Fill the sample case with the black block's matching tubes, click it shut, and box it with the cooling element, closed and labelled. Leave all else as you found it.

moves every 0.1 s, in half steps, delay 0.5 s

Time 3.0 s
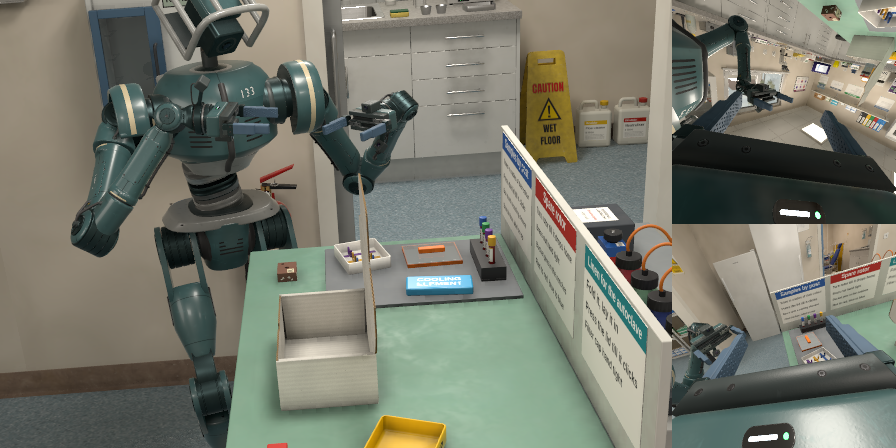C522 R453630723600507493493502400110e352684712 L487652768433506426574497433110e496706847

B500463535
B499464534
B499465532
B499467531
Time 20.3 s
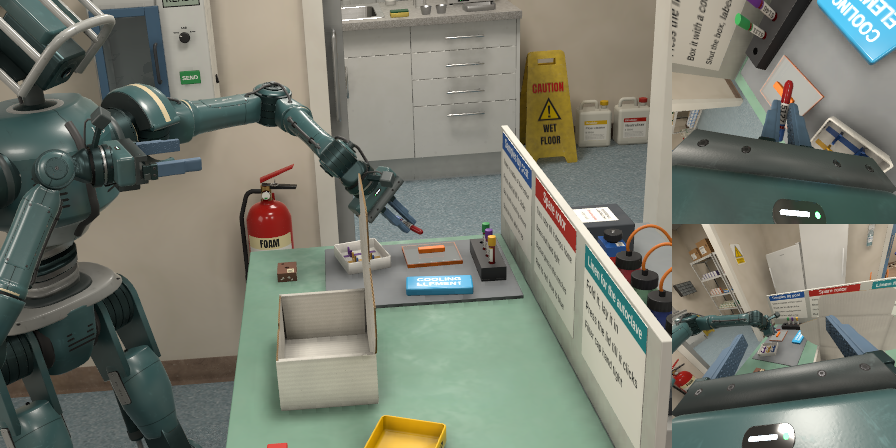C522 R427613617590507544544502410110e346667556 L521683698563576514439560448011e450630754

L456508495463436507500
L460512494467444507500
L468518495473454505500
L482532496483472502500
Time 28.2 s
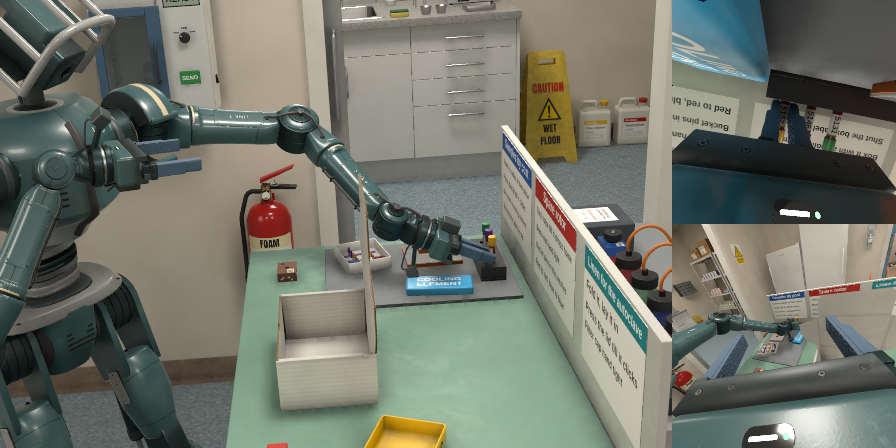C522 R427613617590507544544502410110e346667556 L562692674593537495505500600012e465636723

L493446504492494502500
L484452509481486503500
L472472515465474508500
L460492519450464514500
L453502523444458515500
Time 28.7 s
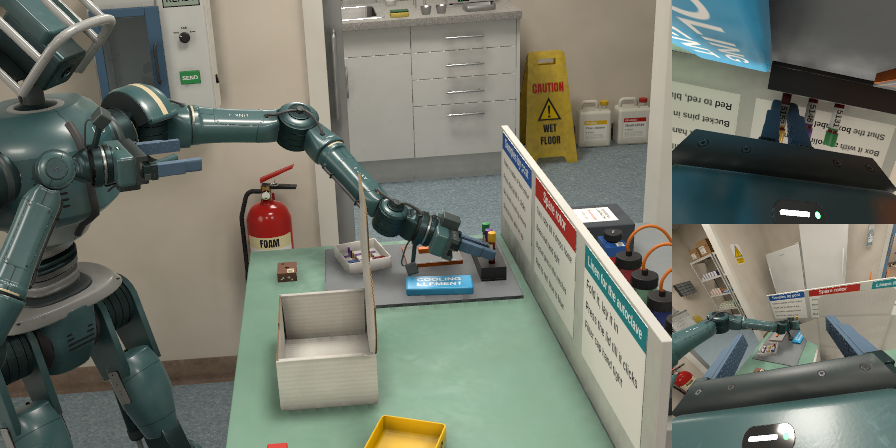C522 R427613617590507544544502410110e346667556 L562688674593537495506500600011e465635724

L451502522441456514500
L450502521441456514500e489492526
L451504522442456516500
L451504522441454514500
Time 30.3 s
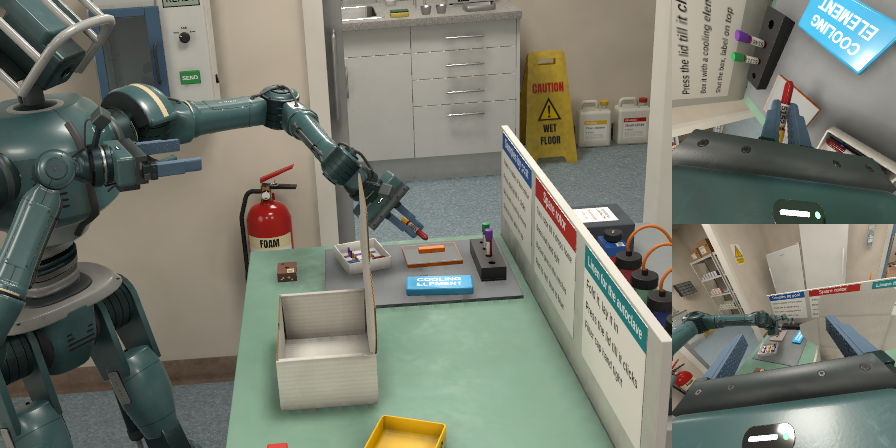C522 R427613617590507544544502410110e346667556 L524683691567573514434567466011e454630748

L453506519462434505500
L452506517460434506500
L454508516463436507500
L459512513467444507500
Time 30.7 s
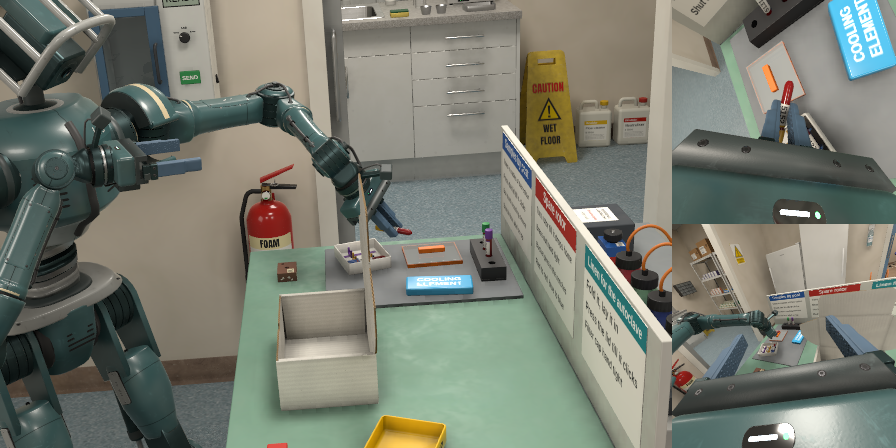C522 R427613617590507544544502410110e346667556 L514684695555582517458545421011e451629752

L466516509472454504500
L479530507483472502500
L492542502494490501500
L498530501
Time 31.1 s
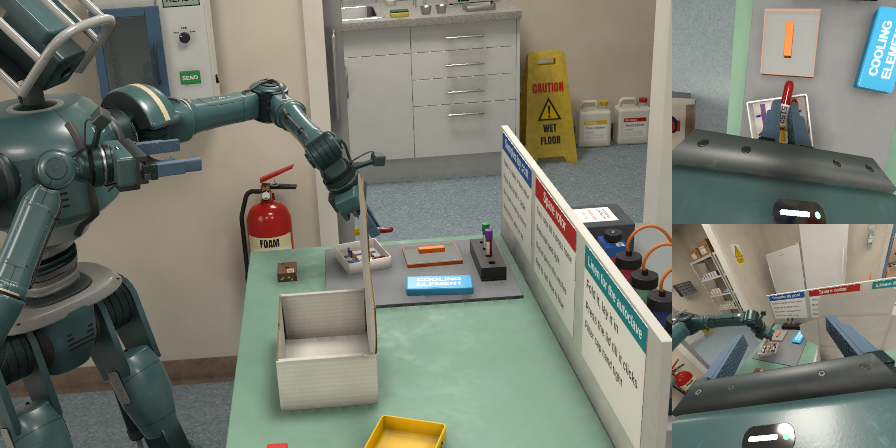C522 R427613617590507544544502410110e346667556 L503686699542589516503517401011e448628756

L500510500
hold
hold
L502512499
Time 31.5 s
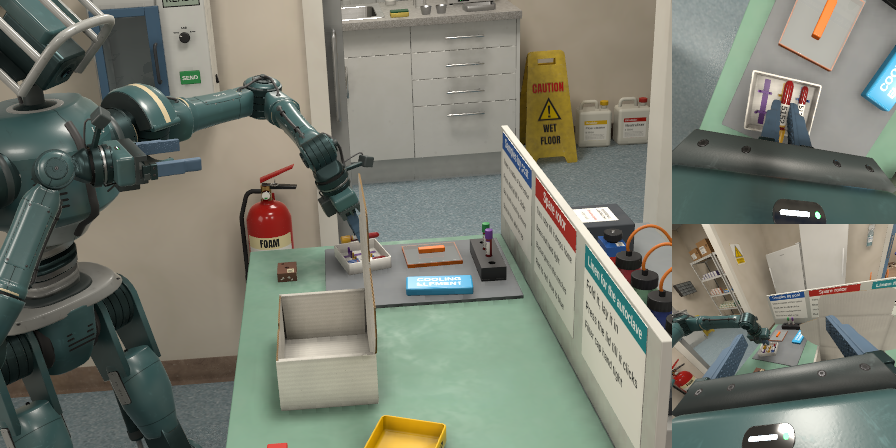C522 R427613617590507544544502410110e346667556 L497691701536593512530501405011e444627760

L504526498
L502528499
L500524500499498498500
L498514501
L498504501500500500500
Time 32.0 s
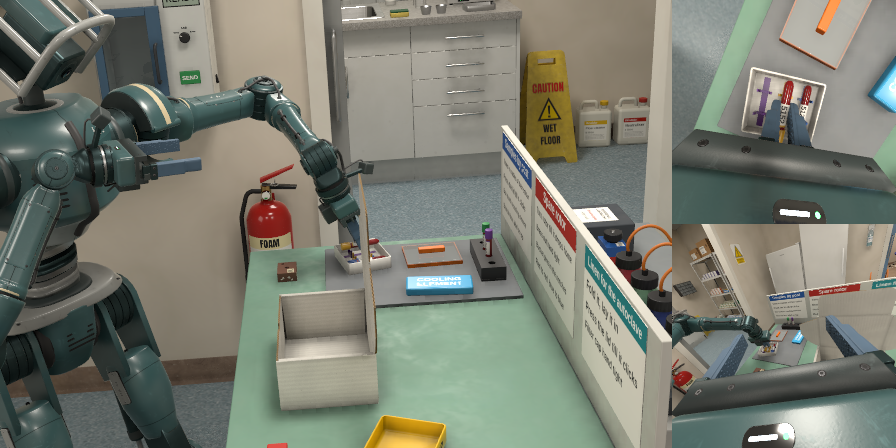C522 R427613617590507544544502410110e346667556 L497694701536593512530500405011e445627760

hold
hold
L502500499500500500510
L502500499500500500505
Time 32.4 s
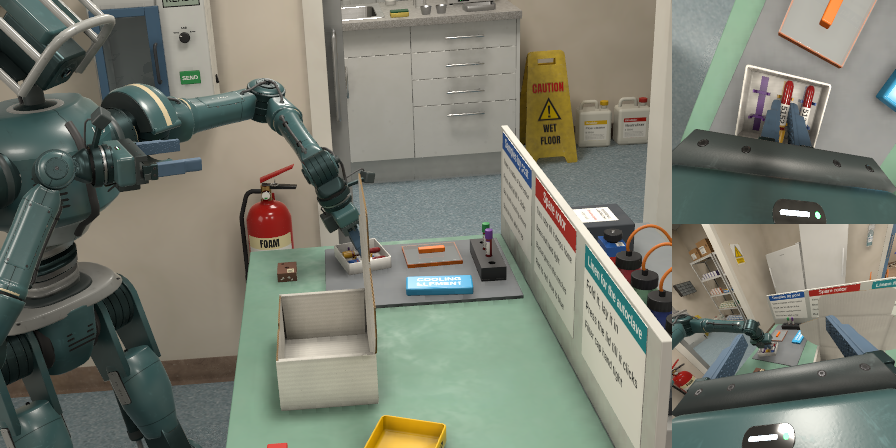C522 R427613617590507544544502410110e346667556 L498699700536592512530500405011e446628759

hold
hold
hold
hold
hold
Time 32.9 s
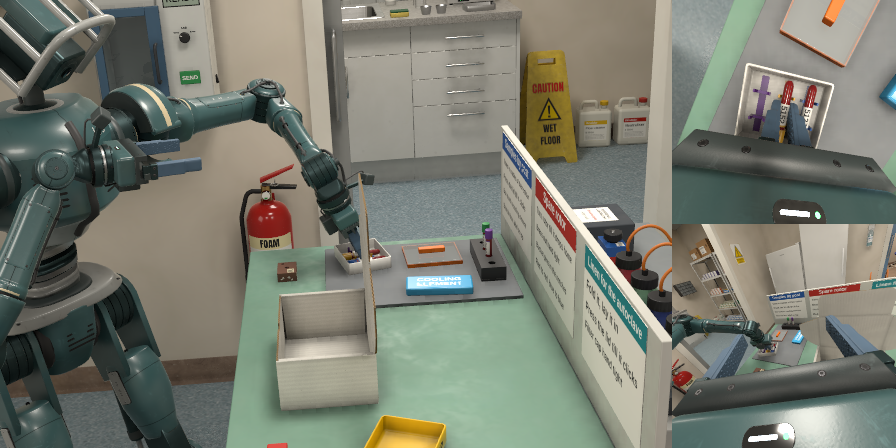C522 R427613617590507544544502410110e346667556 L498700701536592512530500405015e446629758

L500474500
L502448499502502499510
L506444499508512498500
L514456497515526499500
L528474494526544497500
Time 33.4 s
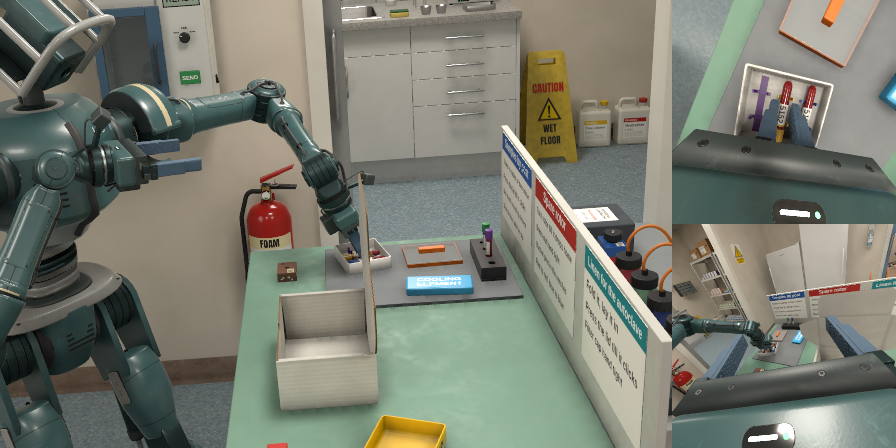C522 R427613617590507544544502410110e346667556 L498700700536592512530500405016e446629758

L537490493536558494500e520504482
L541496491540564494500e520502482
L542496489540566494500
L541496487540566494500
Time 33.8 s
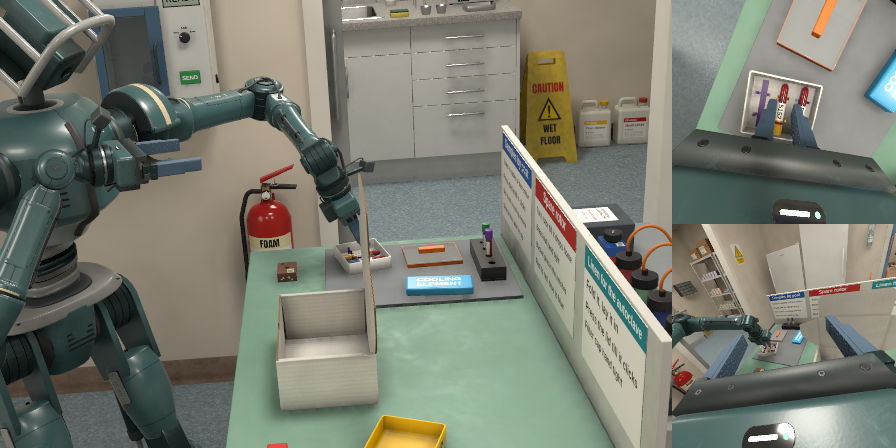C522 R427613617590507544544502410110e346667556 L498691700538592513527502404026e445627759

L539498488540566494500
L539498488540566494500
L541498487541566496500
L541498487545564494500
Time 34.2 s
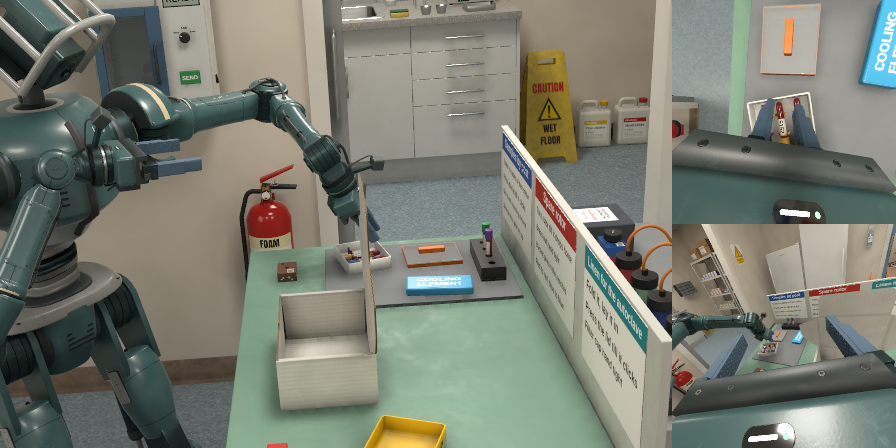C522 R427613617590507544544502410110e346667556 L506688699547587518488526404026e448628756

L541498487547562495500
L541498487549560494500
L542498486551560493500
L541500487552556492500
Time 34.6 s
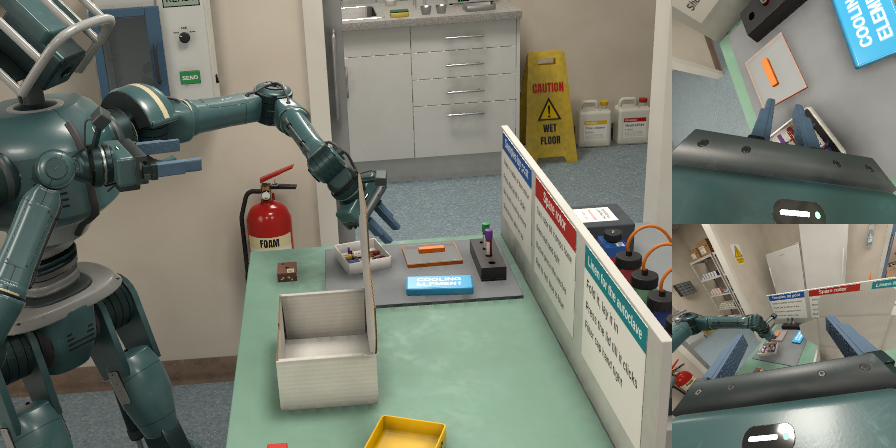C522 R427613617590507544544502410110e346667556 L514687696560579517448554433026e450629753

L541500487554554491500e512498484
L542500486556552490500
L543498488558550489500
L542502486561548487500
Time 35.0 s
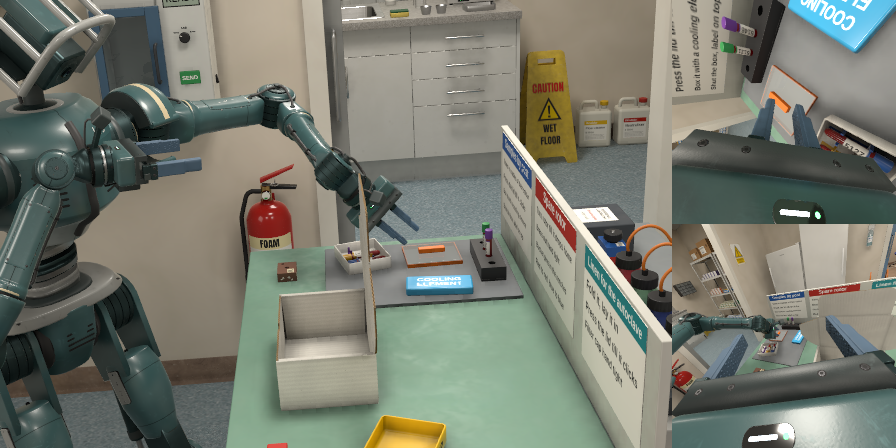C522 R427613617590507544544502410110e346667556 L524686693570570513431571486026e452630751

L542500486560546485500
L541500484560546485500
L542500486560546485500
L540502485558544484500
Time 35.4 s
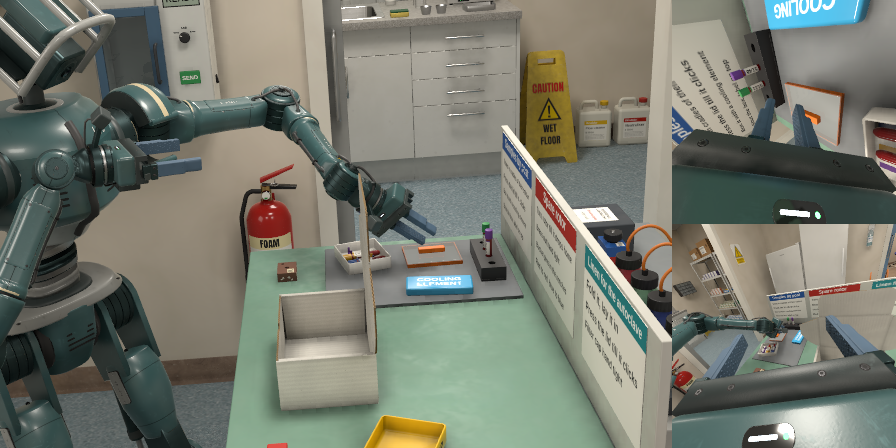C522 R427613617590507544544502410110e346667556 L533686690579560510442569543026e455631747

L536502487554540486500
L526502488540530490500
L518500492526520493500
L509500495514510497500
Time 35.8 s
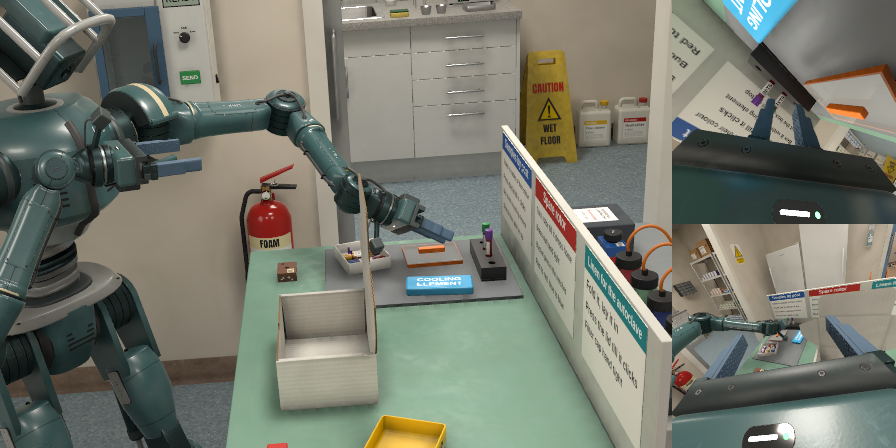C522 R427613617590507544544502410110e346667556 L542686687588548506471542586026e457632743

L502500499
hold
hold
L522514499e508500482
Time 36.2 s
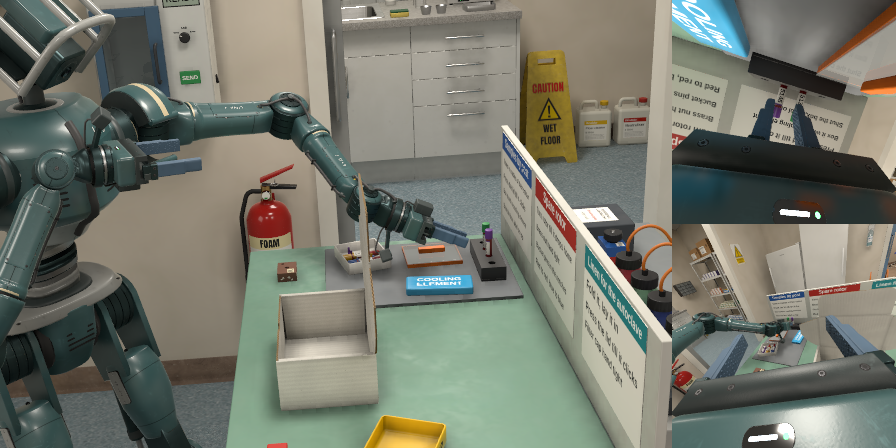C522 R427613617590507544544502410110e346667556 L550686684592538497501506600026e459633740

L545528498
L549528498
L540522498
L522508499
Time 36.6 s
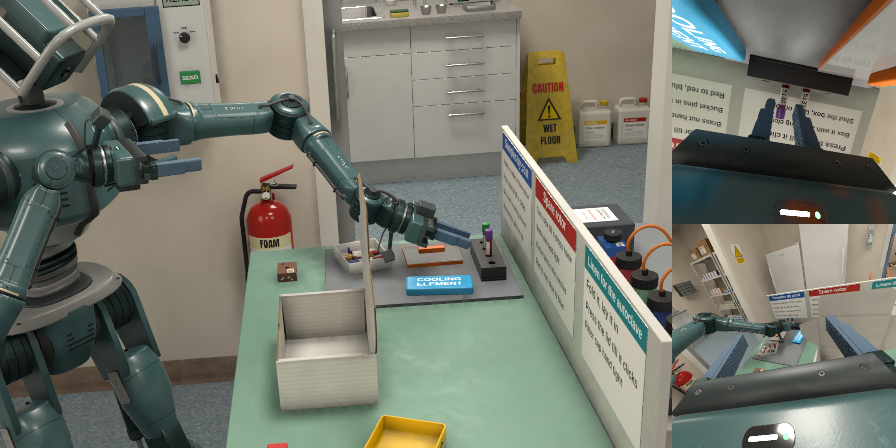C522 R427613617590507544544502410110e346667556 L551686684593537495506499600026e459633739

L507504501
L500500500
hold
L500500500500500500494
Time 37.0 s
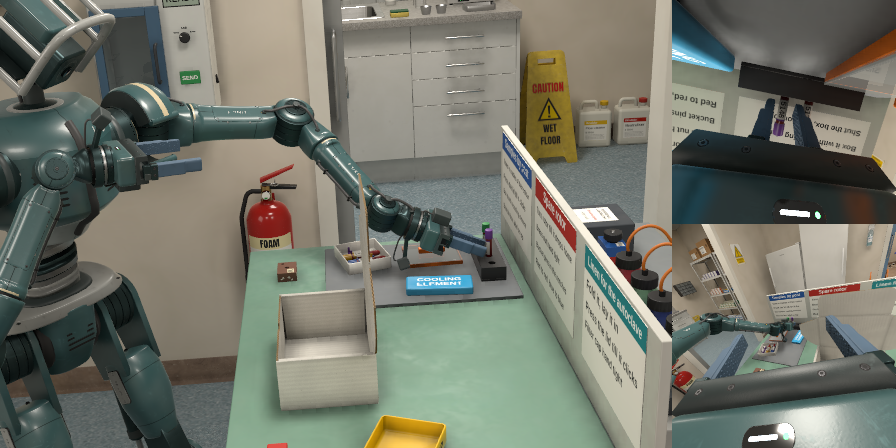C522 R427613617590507544544502410110e346667556 L560691684593537495505500600026e462635733

hold
L500500500500500500494
hold
L500500500500500500495
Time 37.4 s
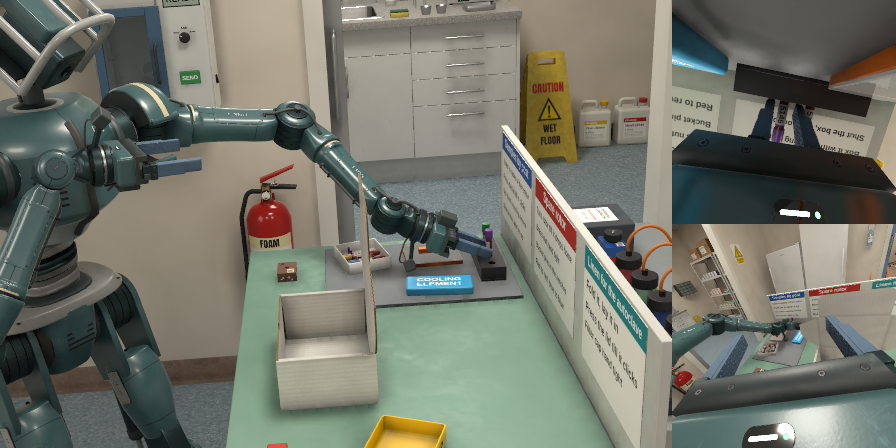C522 R427613617590507544544502410110e346667556 L562692683593537495506500600026e462636731

hold
L500500500500500500496
hold
L500496500
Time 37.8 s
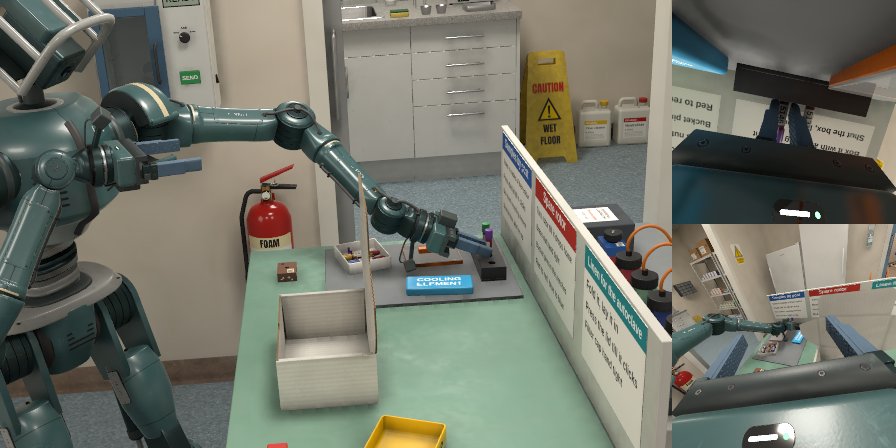C522 R427613617590507544544502410110e346667556 L562692683593537495505500600015e462636731

L500474500
L500452500
L493446504492494502500
L484452509482486505500
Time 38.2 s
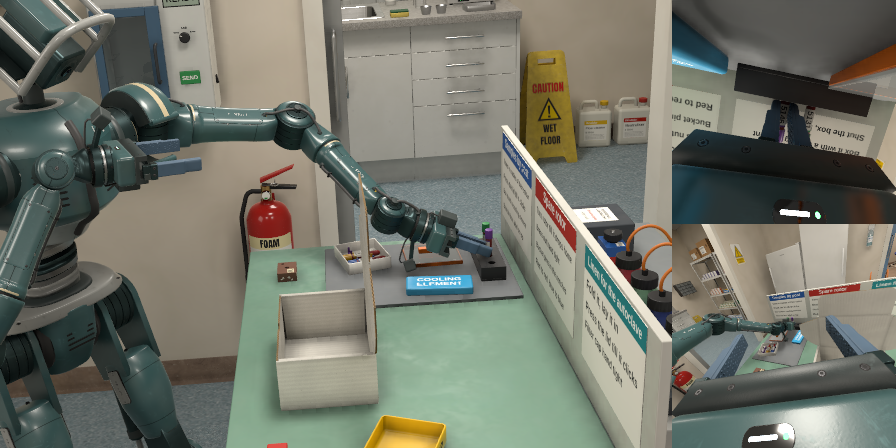C522 R427613617590507544544502410110e346667556 L562692683593537495505500600012e462636731

L471472514465474508500
L459490518451464511500
L452502521444458515500
L450504521441456517500
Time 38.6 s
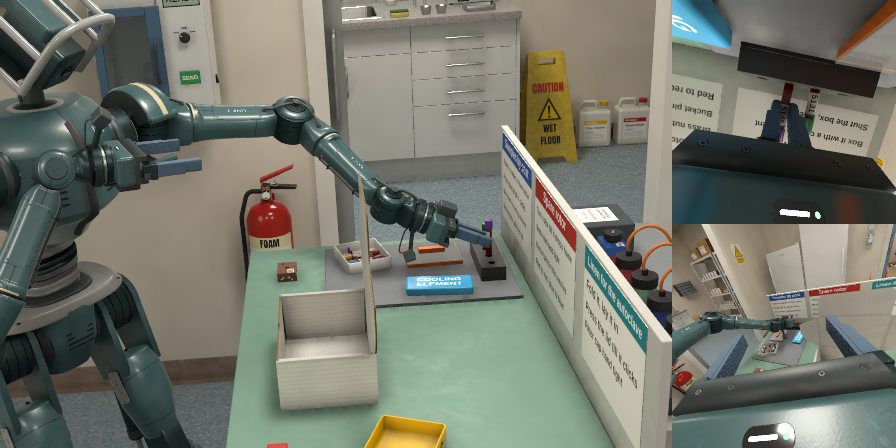C522 R427613617590507544544502410110e346667556 L562685684593538495505501600011e462634733

L447504520440456515500
L448502522441454514500
L450504521443454513500
L449504519443454513500
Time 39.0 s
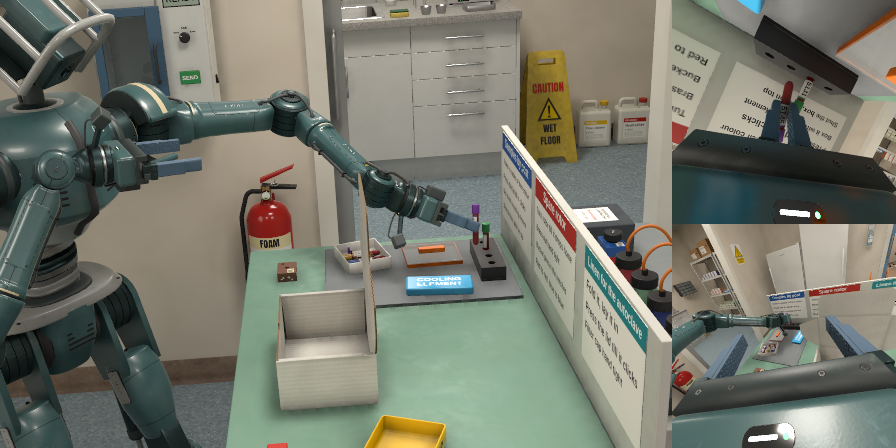C522 R427613617590507544544502410110e346667556 L554680687590544503483530594011e460631738

L449504519443450513500
L449504519444448510500
L449504519448446508500
L451504518449444507500
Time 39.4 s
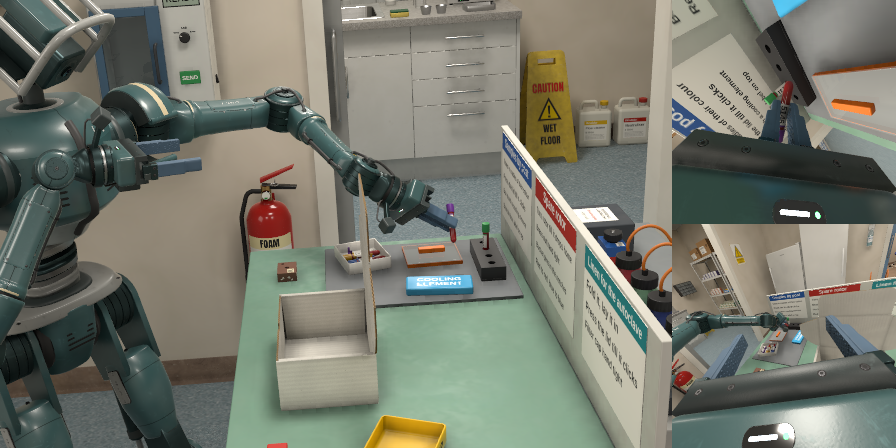C522 R427613617590507544544502410110e346667556 L543681691582556509451562561011e456631745

L451506518452444508500
L452506520454442507500
L452506520455438506500
L452506520457436505500
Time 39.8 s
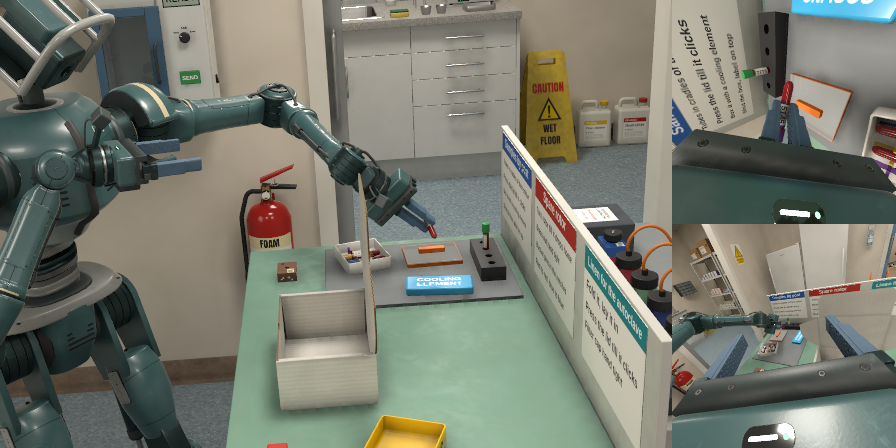C522 R427613617590507544544502410110e346667556 L531682695573567511432573508011e452629751

L451506518460436506500
L451506518462436505500
L452508517462436505500
L452508517460434506500
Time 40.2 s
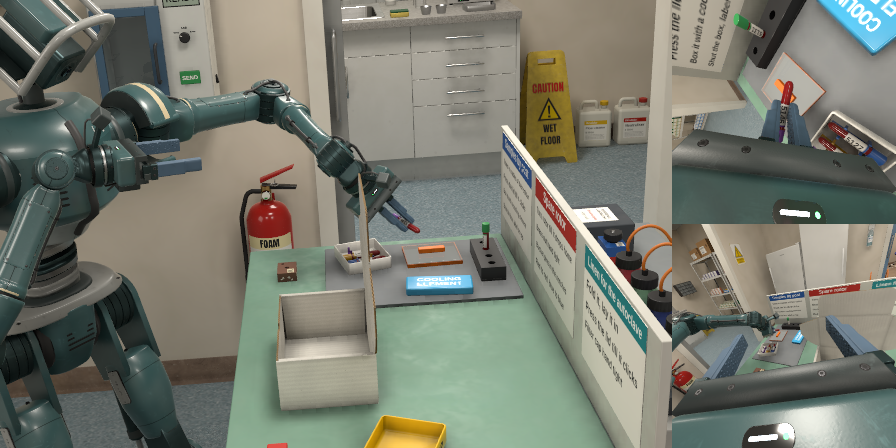C522 R427613617590507544544502410110e346667556 L520683700564576515437562453011e449628755

L451506515461434508500
L451506515463436507500
L457510512466444505500
L466518509472454504500e482498517
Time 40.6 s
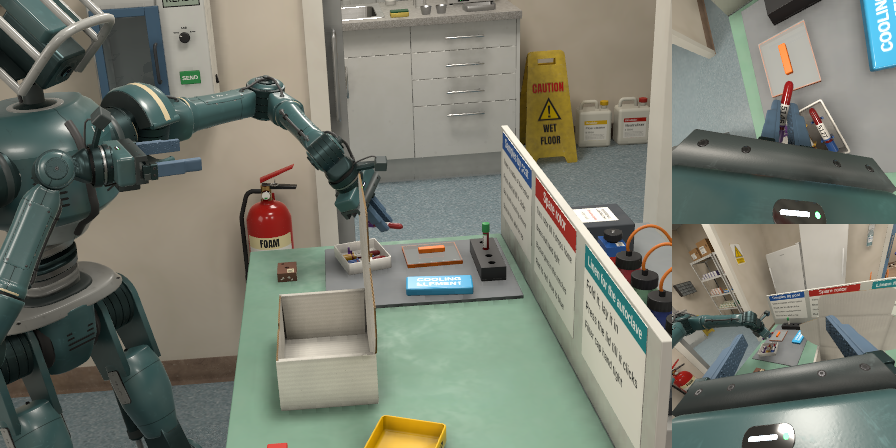C522 R427613617590507544544502410110e346667556 L509685704552583518469539413011e446627758

L481532506484472504500e492504507
L492542502e504504498
L498530501500498500500e505502497
Le504502498
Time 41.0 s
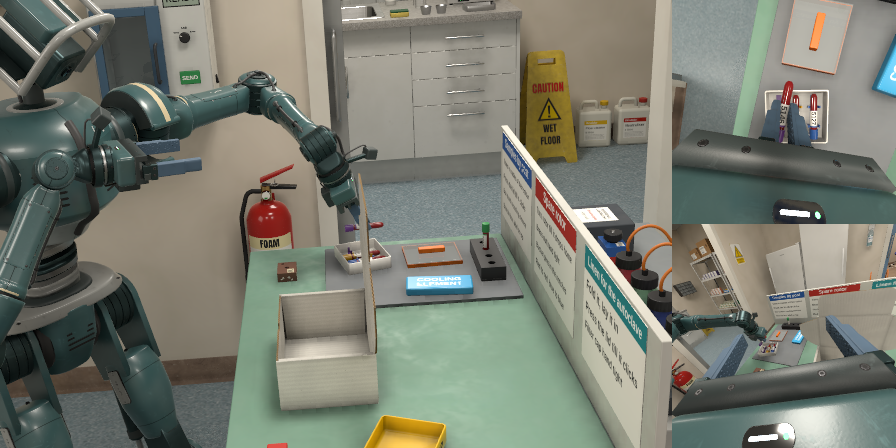C522 R427613617590507544544502410110e346667556 L499686707540591515514510401011e441625763

hold
hold
L502510499
L503522501
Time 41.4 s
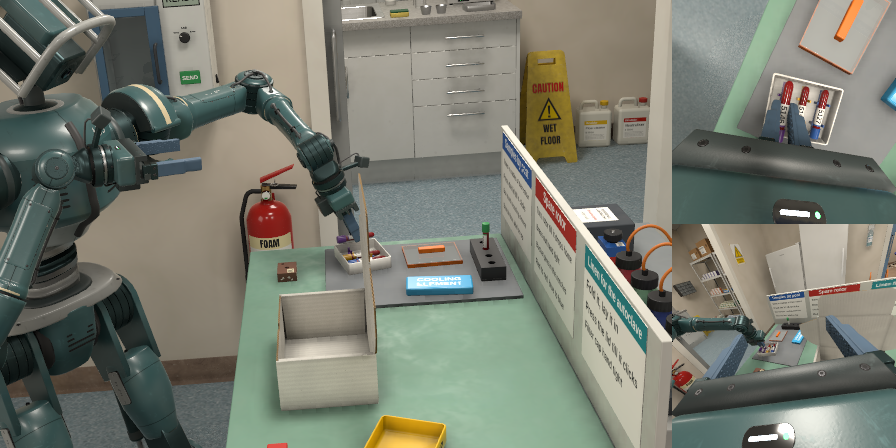C522 R427613617590507544544502410110e347667556 L495693708536593512530501405011e439624765

L503526501
L500522500498500501500
L499514498
L500504500
hold
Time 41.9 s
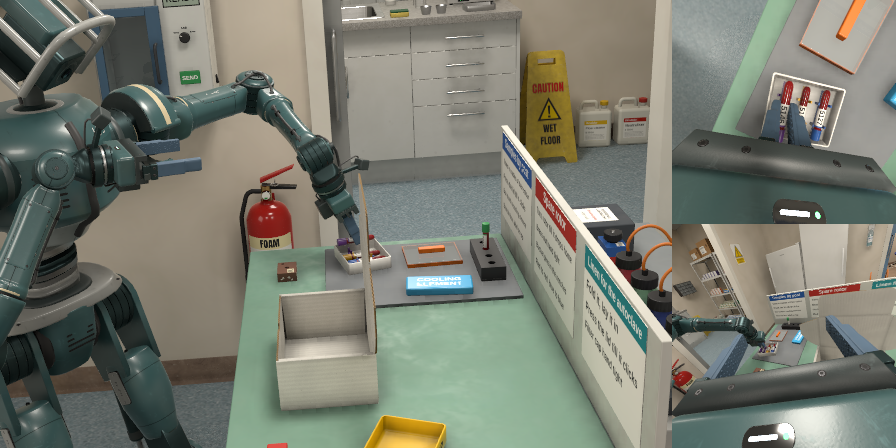C522 R427613617590507544544502410110e347667556 L495695708536593512531501405011e439625764

hold
L500500500500500500510
L500500500500500500505
hold
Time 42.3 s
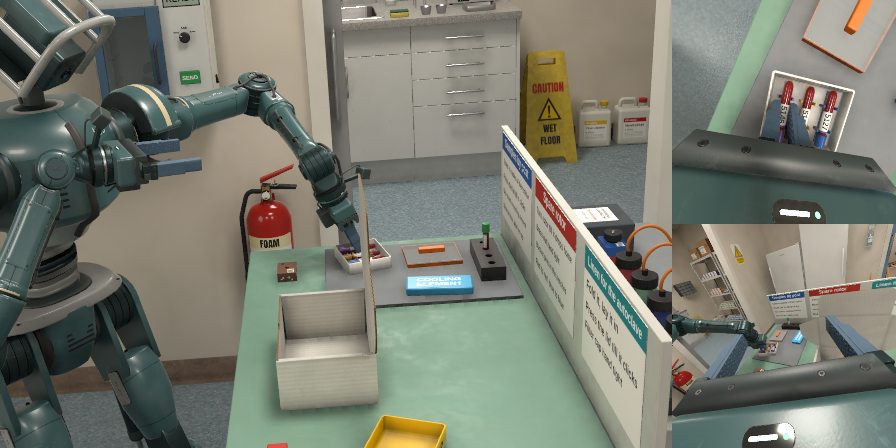C522 R427613617590507544544502410110e347667556 L496699708536593511531500405011e440626763

hold
hold
hold
hold
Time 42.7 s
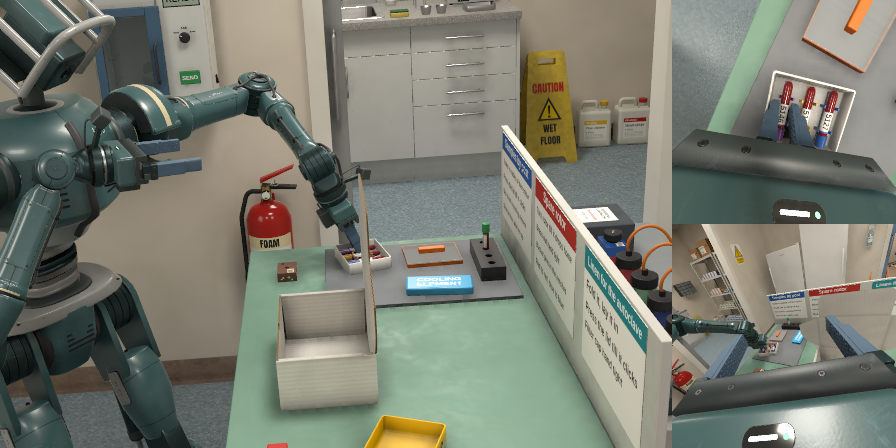C522 R427613617590507544544502410110e347667556 L496699708535593511531500405019e440626763

L500474500
L504450498500500500512
L522442495500504500500
L548448492502510499500
L577464487500518500500
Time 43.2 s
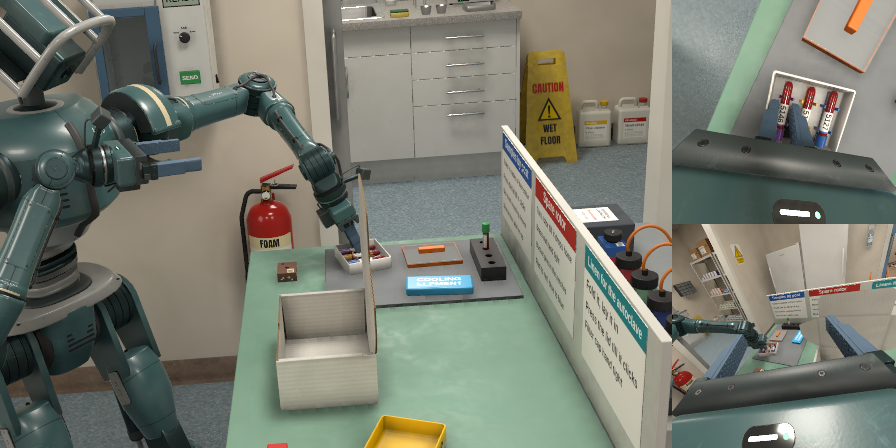C522 R427613617590507544544502410110e347667556 L496699708535593511531500405016e440626763

L598482483500522500500
L605500483500522500500
L602512483500520500500
L584516486501516497500
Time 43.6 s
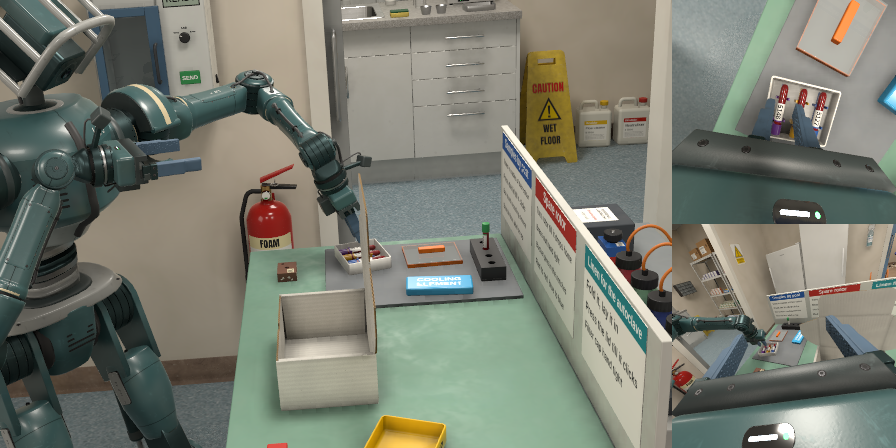C522 R427613617590507544544502410110e347667556 L497691708536593511529500404028e440625764

L558514489501512497500
L529510495
L511504499
hold
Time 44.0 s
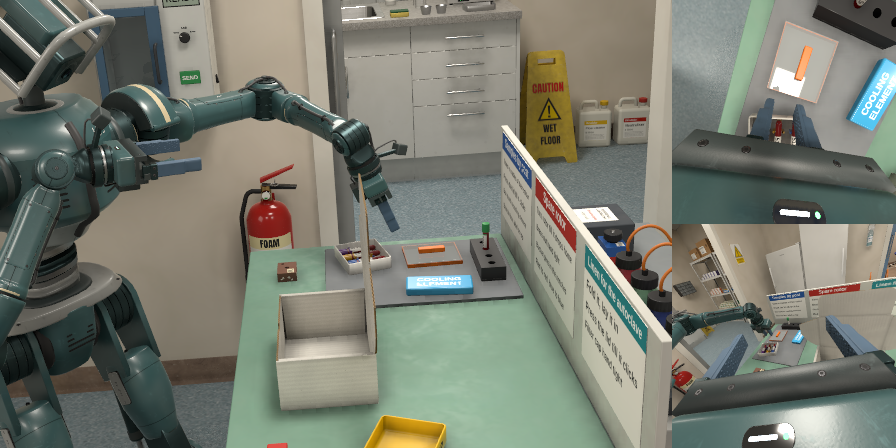C522 R427613617590507544544502410110e347667556 L517686704536593506515500401028e447628757

hold
L507522501500498500500
L516542500500496500500
L518546499
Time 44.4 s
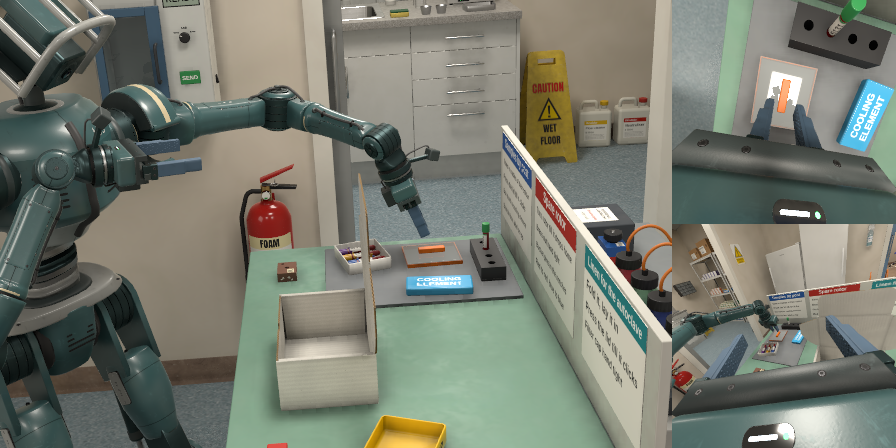C522 R427613617590507544544502410110e347667556 L530688702537593503506500400028e453631749

L514538501500498500500e508504486
L508522502
hold
hold
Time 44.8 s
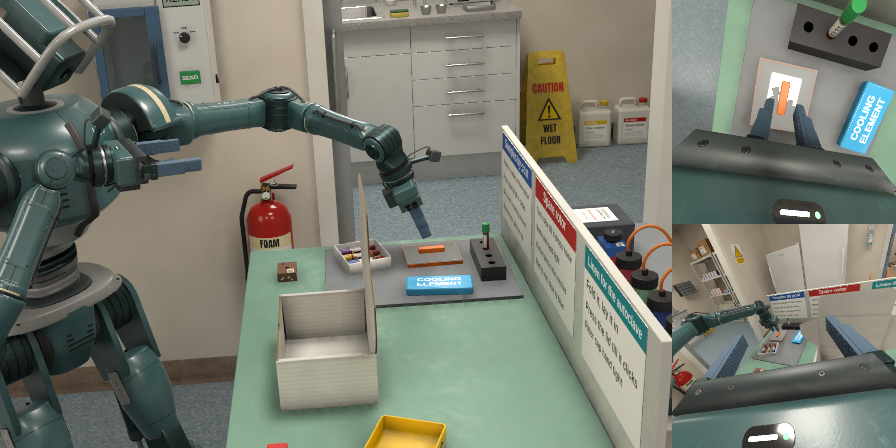C522 R427613617590507544544502410110e347667556 L531690702538593503507500400028e453632749

hold
L500500500500500500472
hold
hold
